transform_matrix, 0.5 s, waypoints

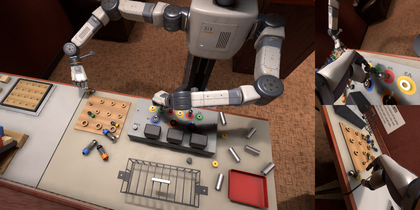R 399 -684 54, 29 -9 -95, 75 64 17, 19, tips 15 23 124, 15 71 126, 6 43 74, -10 40 66, -21 39 60. L 455 -202 111, 11 -14 -98, 65 76 -4, 7, tips 15 -32 124, 15 -63 125, 7 -45 62, -10 -43 56, -22 -42 51. Base. Camera 837 -103 854, -45 -14 -88, -23 97 -4
right matrix: -0.594 0.750 0.292 0.399 0.764 0.639 -0.086 -0.684 -0.251 0.172 -0.953 0.054; gripper: 0.019; thumb: 0.015 0.023 0.124; index: 0.015 0.071 0.126; middle: 0.006 0.043 0.074; ring: -0.010 0.040 0.066; little: -0.021 0.039 0.060
left matrix: -0.754 0.648 0.106 0.455 0.634 0.760 -0.139 -0.202 -0.171 -0.037 -0.985 0.111; gripper: 0.007; thumb: 0.015 -0.032 0.124; index: 0.015 -0.063 0.125; middle: 0.007 -0.045 0.062; ring: -0.010 -0.043 0.056; little: -0.022 -0.042 0.051
base: 0.000 0.000 0.000

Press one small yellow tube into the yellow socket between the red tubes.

right matrix: -0.603 0.741 0.295 0.400 0.756 0.649 -0.085 -0.684 -0.255 0.172 -0.952 0.035; gripper: 0.018; index: 0.015 0.070 0.126; little: -0.021 0.039 0.059
left matrix: -0.754 0.648 0.106 0.456 0.635 0.760 -0.138 -0.202 -0.170 -0.037 -0.985 0.107; gripper: 0.000; thumb: 0.018 -0.058 0.114; index: 0.020 -0.036 0.114; middle: 0.007 -0.045 0.064; ring: -0.010 -0.043 0.057; little: -0.022 -0.042 0.052
